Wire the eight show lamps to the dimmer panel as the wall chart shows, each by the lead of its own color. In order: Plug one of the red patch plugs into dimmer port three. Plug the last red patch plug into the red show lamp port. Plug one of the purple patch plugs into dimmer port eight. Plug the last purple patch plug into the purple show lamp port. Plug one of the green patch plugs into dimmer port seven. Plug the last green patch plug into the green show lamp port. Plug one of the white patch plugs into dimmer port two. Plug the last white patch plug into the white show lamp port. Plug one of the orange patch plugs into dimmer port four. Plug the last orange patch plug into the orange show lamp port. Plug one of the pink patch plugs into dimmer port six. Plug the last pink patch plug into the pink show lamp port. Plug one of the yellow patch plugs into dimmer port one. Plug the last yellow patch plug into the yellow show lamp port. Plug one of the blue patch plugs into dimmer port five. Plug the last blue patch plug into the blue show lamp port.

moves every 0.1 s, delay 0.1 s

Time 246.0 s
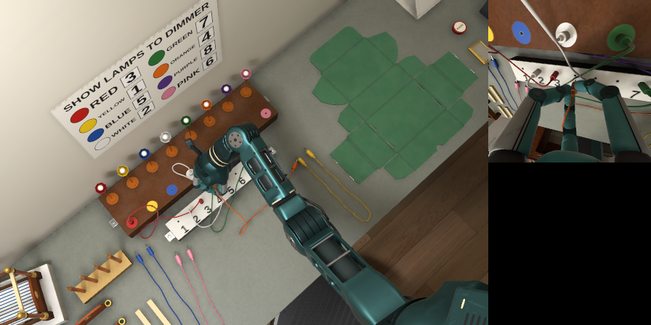C573 R476838336493597476597512521004t500495651i516509652m494504652e534785298

hold
hold
hold
hold
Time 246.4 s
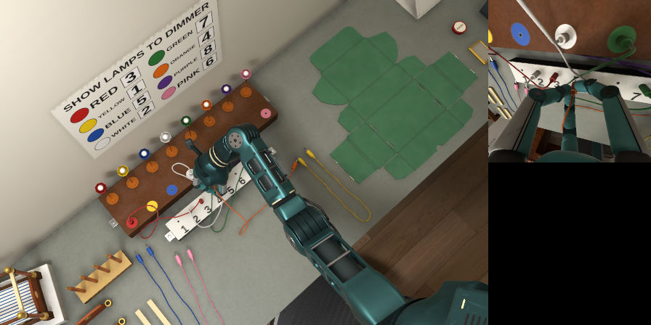C573 R476838336493597477597512521004t500495651i516509652m494504652e534785298

hold
hold
hold
hold
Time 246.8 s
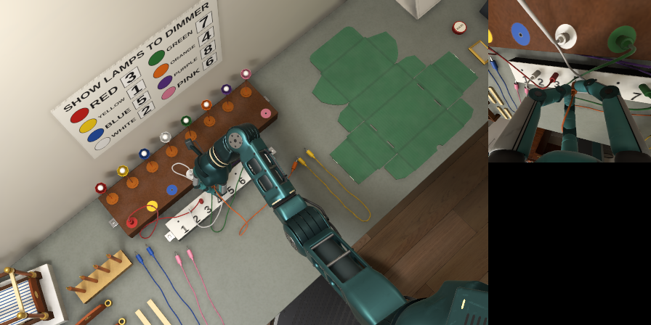C573 R476838336493597477597512521004t500495651i516509652m494504652e534785298

hold
hold
hold
hold
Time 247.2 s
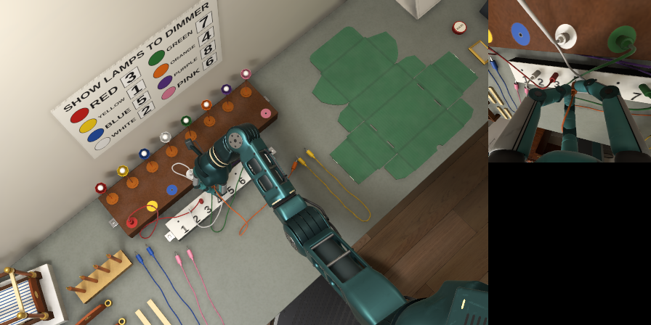C573 R476838336493597477597512521004t500495651i516509652m494504652e534785298

hold
hold
hold
hold
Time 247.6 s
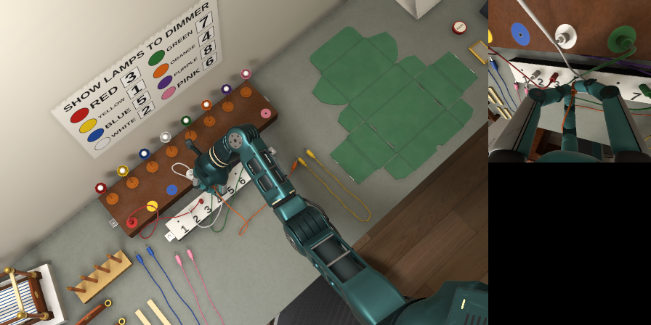C573 R476838336493597477597512521004t500495651i516509652m494504652e534785298

R505497499501500499500
R509494498502500498500
R511493498501500498500
R510495499
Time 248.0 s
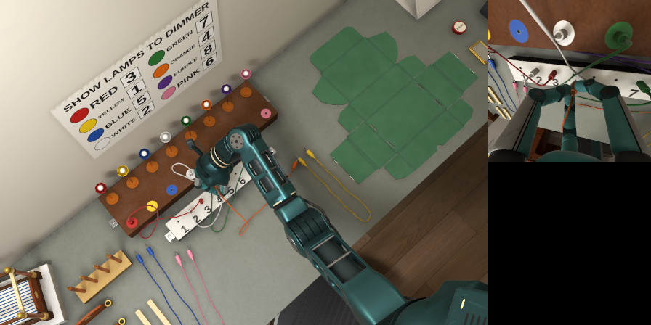C573 R478837336494597478597511521004t500495651i516509652m494504652e535787297

R507502500
R503509500
R500511500
R498509500
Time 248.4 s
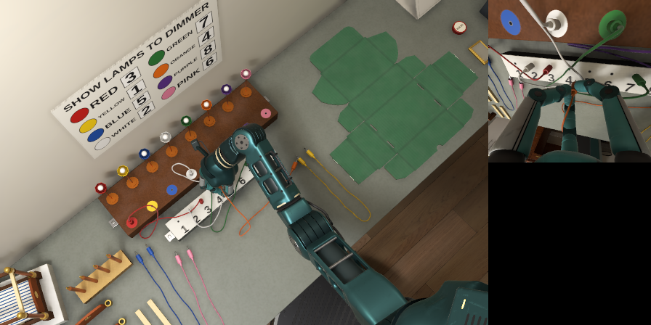C573 R481838335495597478597510521004t500495651i516509652m494504652e536789296

R493506500
R487503500
R482501499
R479500498
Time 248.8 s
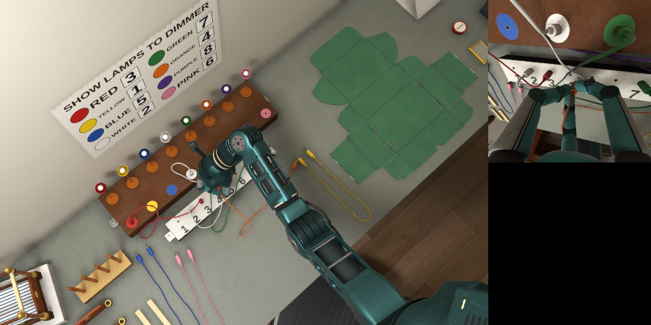C573 R478841336495597478597510521004t500495651i516509652m494504652e535787297

R480500499
R482499499
R489498499
R496497500
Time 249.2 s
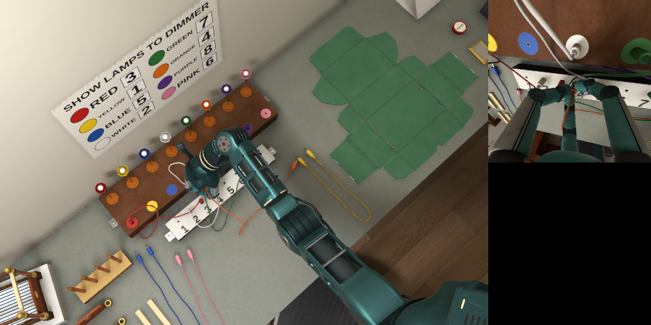C573 R470841335495597478597510521004t500495651i516509652m494504652e529781299

R504495501
R510492501
R515494500
R516497500
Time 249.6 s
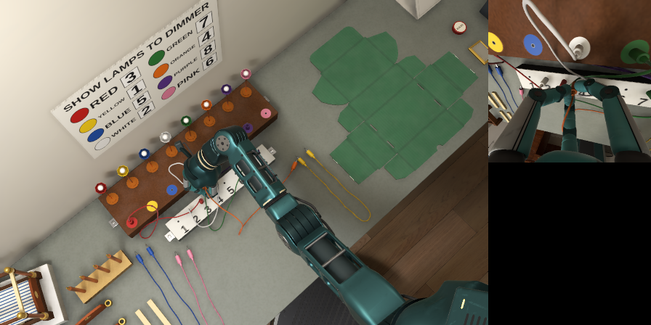C573 R470839335495597478597510521004t500495651i516509652m494504652e530782298

R511499501
R504500500
hold
hold
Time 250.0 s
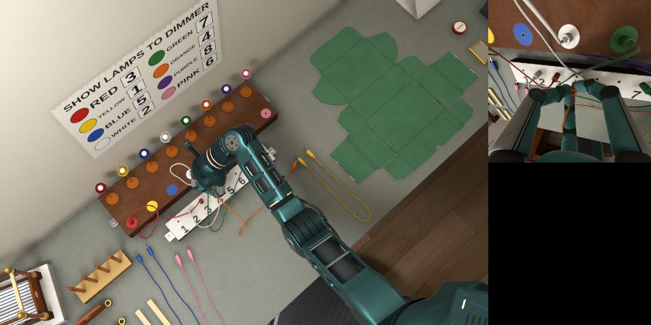C573 R475838335494597478597510521004t500495651i516509652m494504652e533785297

R500500500
hold
hold
R502504499
R504507498
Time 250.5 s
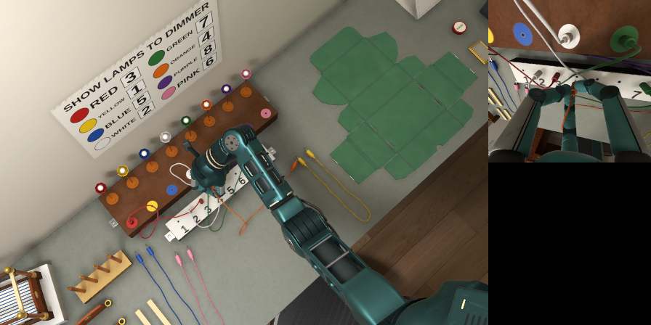C573 R475838335495597478597510521004t500495651i516509652m494504652e533785297

R504508499
R500506500
R492504502
R485501503
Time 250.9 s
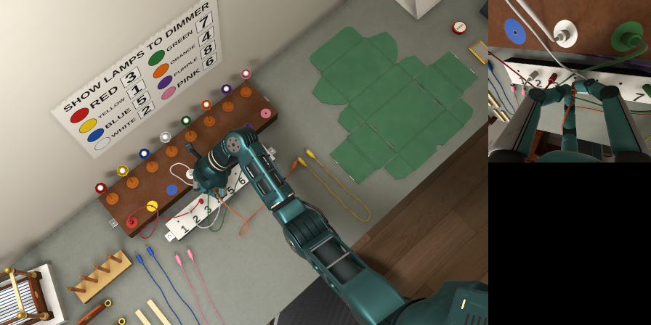C573 R476841335495597478597510521004t500495651i516509652m494504652e533786297

R480500504
R480500503
R486498502t500522485i470482477m529483475
R495497501t500522486i470483479m529484476
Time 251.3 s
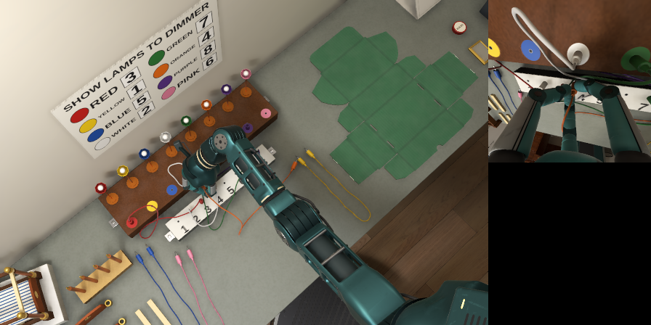C573 R468841336495597478597510521004t500495651i516509652m494504652e528779300

R505494499t500521486i471483479m528484477
R513493497
R519494496
R520497496t500524484i468481476m531482473
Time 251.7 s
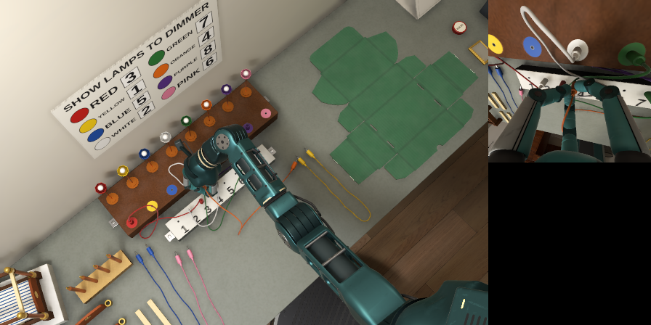C573 R471839336495597478597510521004t500495651i516509652m494504652e529781299

R513499498t500526481i465480471m534481468
Ri466480472m533481469
R500500500t500521486i471483479m528484477
hold
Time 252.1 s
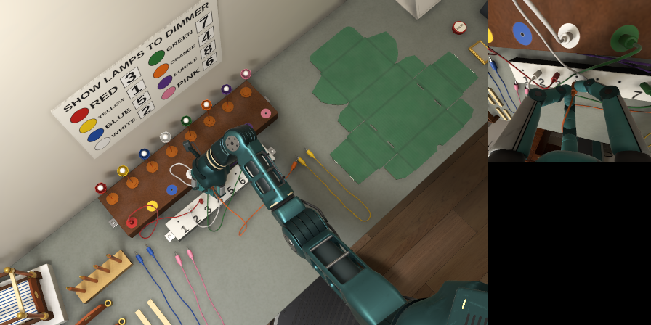C573 R475838335494597478597510521004t500495651i516509652m494504652e533786297

hold
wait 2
R499503501
R498507503
R499507502
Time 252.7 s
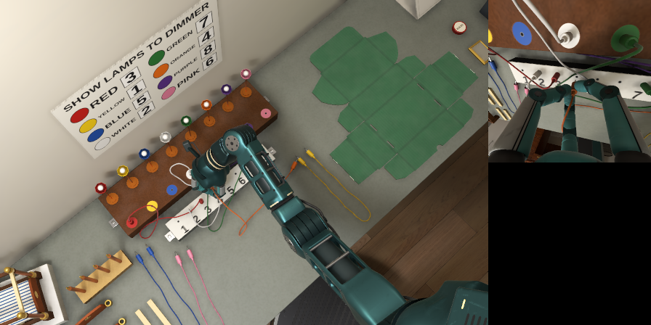C573 R475839335495597478597510521004t500495651i516509652m494504652e533786297

R500505500
R501503498
R501502498
R501502498
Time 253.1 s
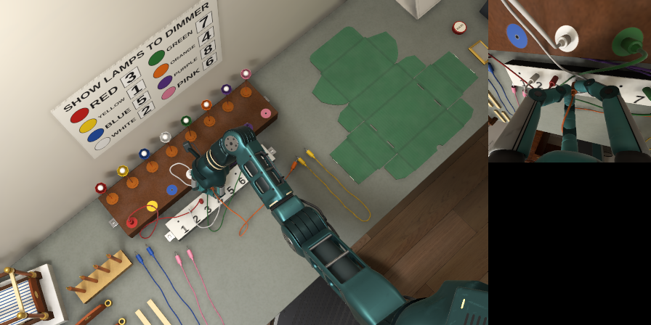C573 R475841335495597478597510521004t500495651i516509652m494504652e533785297

R501503499
R501503500
R500504500
R500504500
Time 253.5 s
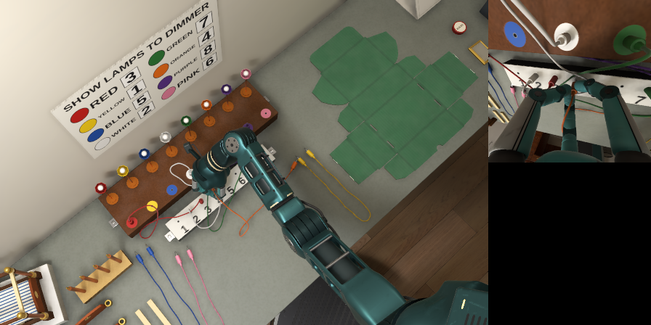C573 R475842335495597478597510521004t500495651i516509652m494504652e533786297

R500504500t500522485i470482477m529483475
Rt500525482i466481473m532481470
Rt500528480i464479469m535480466
Rt500529478i462478467m536479464
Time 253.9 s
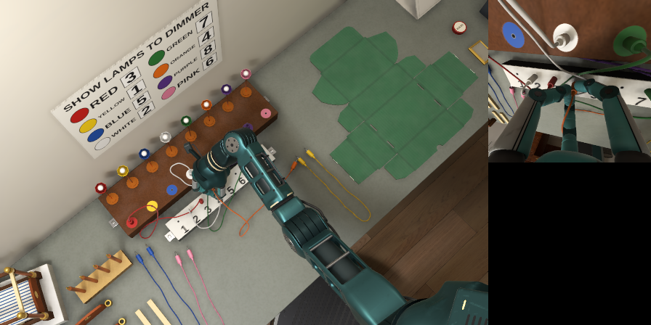C573 R475842335494597478597510521004t500495651i516509652m494504652e533785297

R500503499
hold
R500505499
R500508500
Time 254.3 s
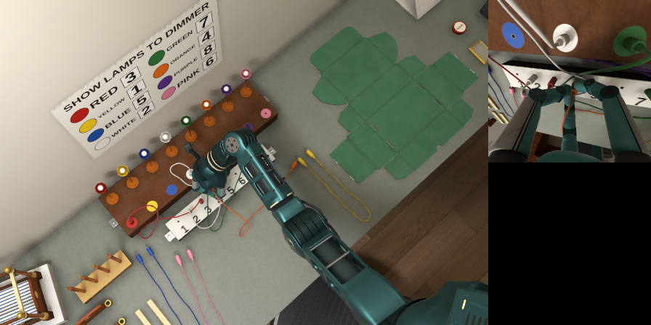C573 R475843335494597478597510521003t500495651i515509652m494504651e533786297

R500510500
R500511500
R501513499
R501515499
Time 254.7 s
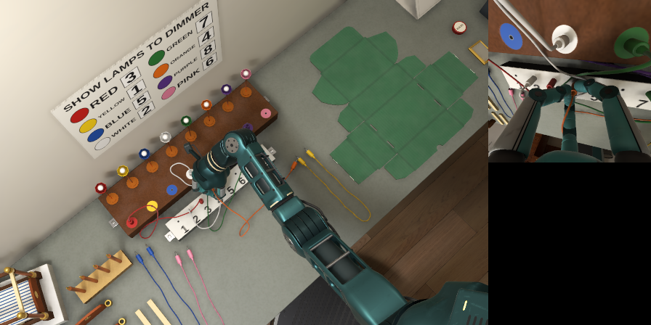C573 R475844335494597478597511521003t500495651i515509652m494504651e532785298

R501515499
R500512500
R500507500
R501503500
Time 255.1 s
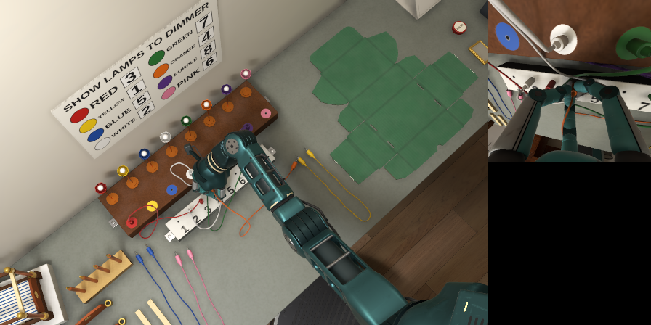C573 R475845335494597479597511521003t500495651i515509652m494504651e532785298

R500500500
R500498500
hold
Rt500526481i465480471m534480468
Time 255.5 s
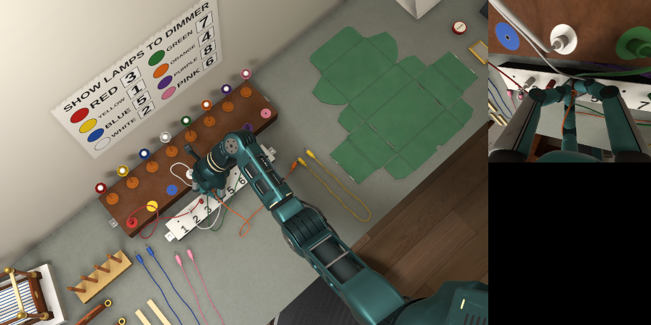C573 R475845335495597478597510521003t500495651i515509652m494504651e533785297

Rt500527480i464479470m535480466
R500498500t500525483i467481474m532481471
Rt500525481i466480472m533481469
Rt500517488i472484481m525486479
Rt500501497i487493494m506496494
Rt500488501i499499499m492505500
Rt500487502i501500500m490506501
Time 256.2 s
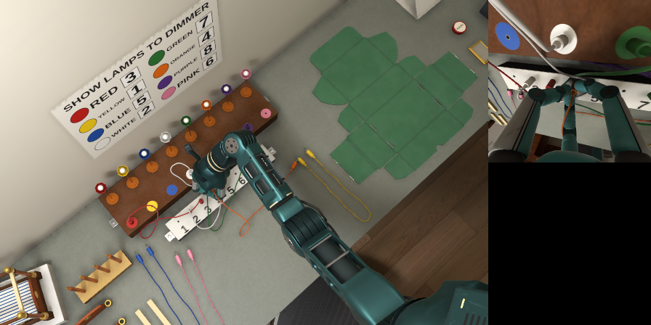C573 R475845335495597478597510521005t500494651i516509652m493504652e533785297

Rt500487503m490506502
Rt500495501m494504501
Rt500499500i499500500m499501500
Rt500501500
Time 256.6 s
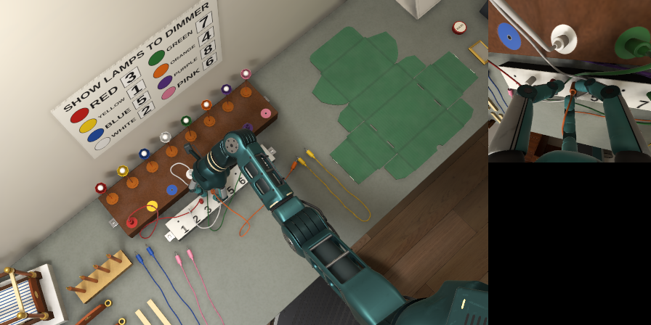C573 R475844335495597478597510521023t500480653i517510653m483510653e533785297

R501498500t500501500
R501494501
R501487501i498499500
R502479502i499499500
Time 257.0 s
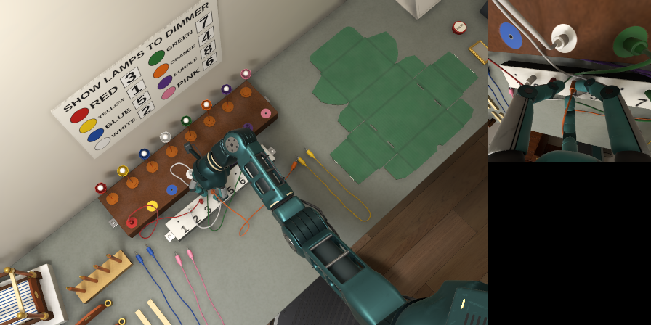C573 R475843336495597478597510521021t500481652i516509653m484510652e533785297

R509469503502500500500
R517462505504501500500
R527467506510502498500
R535478507515503495500
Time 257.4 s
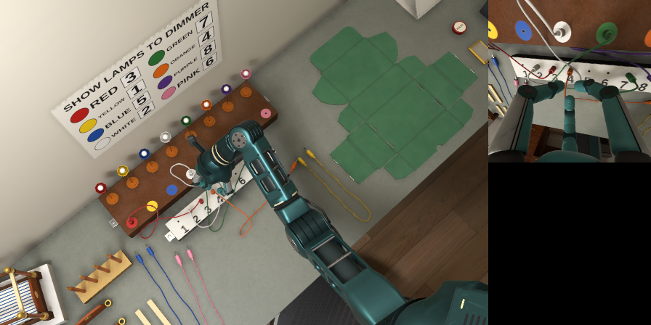C573 R480830337494598483597509521020t500481652i515509653m484509652e535787297

R541492507521505492500
R543500508525506490500
R543506507527506488500
R543509506528506488500
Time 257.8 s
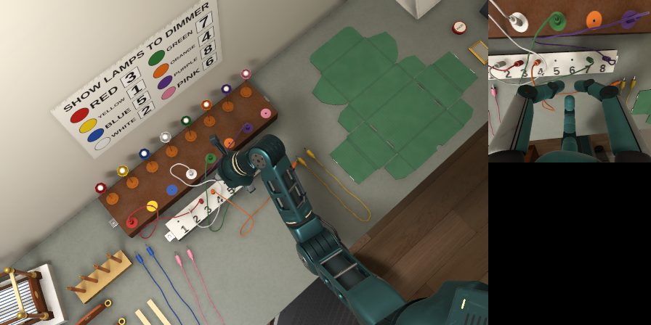C573 R497826342504599514599494514020t500481652i515509653m484509652e542798289

R543514505529506487500
R543519505529505487500
R543524504528505486500
R542528504526505487500
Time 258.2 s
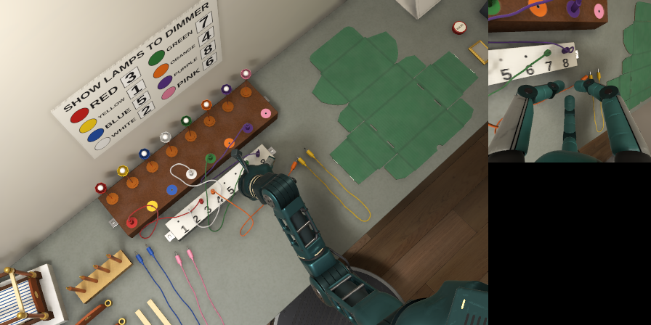C573 R515832345523584550597474500020t500481652i515509653m484509652e551810271

R533529503520503489500
R523528502513501492500
R511521502506500495500
R504513501
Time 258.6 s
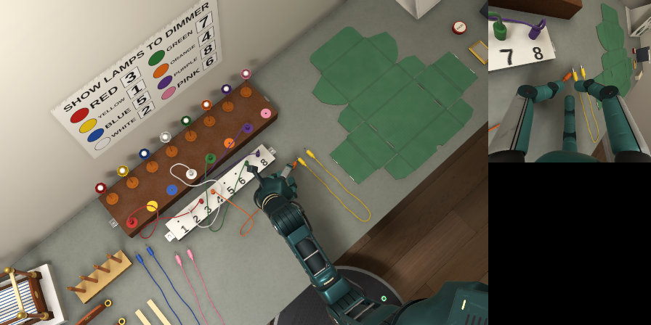C573 R528842347535565567592463488020t500481652i515509653m484509652e561816255

R501506501
hold
hold
R500500499
hold
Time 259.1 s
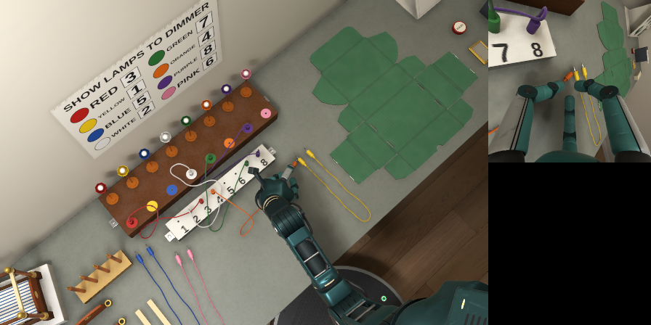C573 R528845347536565567592462488020t500481652i515509653m484509652e562816254

hold
hold
R504504509
R508507517500501500500
R511508522
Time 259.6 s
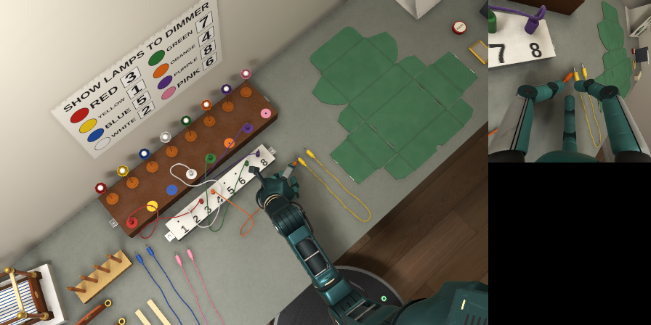C573 R529846349536565567592462488020t500481652i515509653m484509652e562816254

R510509520
R508510515
R505511509
R502510503
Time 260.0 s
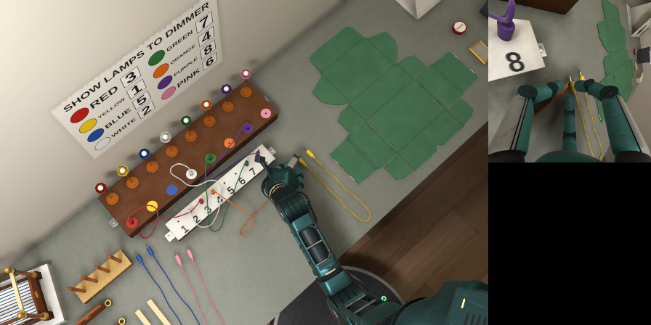C573 R533850356536565567592462487020t500481652i515509653m484509652e561815259

R500508501
R500506500
R500504500
hold
